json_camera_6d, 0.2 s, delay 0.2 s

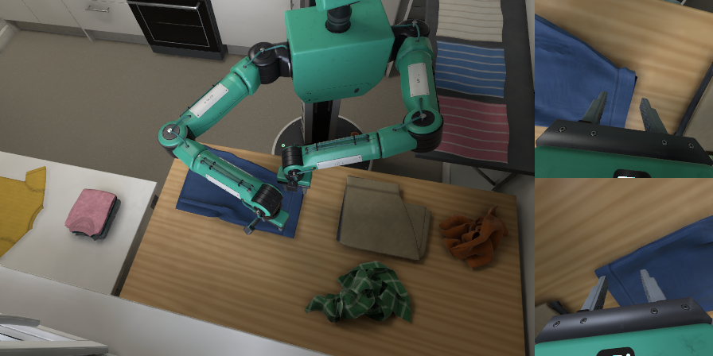R 19 152 1162, 9 43 90, -84 -45 30, 56. L 101 39 1219, 10 44 89, 97 16 -19, 57. Base. Camera 1984, -9 -43 -90
{"right": {"position": [0.019, 0.152, 1.162], "rotation": [-0.530, 0.785, -0.323, -0.843, -0.446, 0.300], "gripper": 0.056}, "left": {"position": [0.101, 0.039, 1.219], "rotation": [0.231, -0.885, 0.405, 0.968, 0.164, -0.192], "gripper": 0.057}, "base": [0.000, 0.000, 0.000]}

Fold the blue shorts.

{"right": {"position": [0.056, 0.171, 1.176], "rotation": [-0.284, 0.876, -0.389, -0.954, -0.217, 0.209], "gripper": 0.056}, "left": {"position": [0.101, 0.039, 1.232], "rotation": [0.231, -0.884, 0.406, 0.968, 0.165, -0.191], "gripper": 0.057}, "base": [0.000, 0.000, 0.000]}
